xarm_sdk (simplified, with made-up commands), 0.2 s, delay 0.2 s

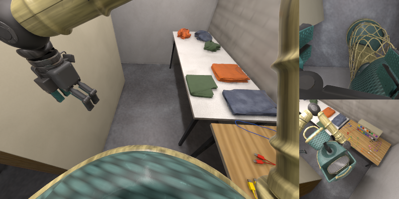R 283 335 410, 1 0 -100, 0 -100 0, 112. Base. Camera 121 23 703, 63 19 -75, 30 -96 0
arm.set_servo_cartesian([282.5, 335.0, 409.8, -180.0, -0.3, 0.0])
arm.set_gripper_position(849)
base.move(0.0, 0.0, 0.0)

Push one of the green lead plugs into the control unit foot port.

arm.set_servo_cartesian([285.7, 335.1, 409.0, -180.0, 0.0, 0.0])
arm.set_gripper_position(850)
base.move(87.0, 0.0, 0.0)
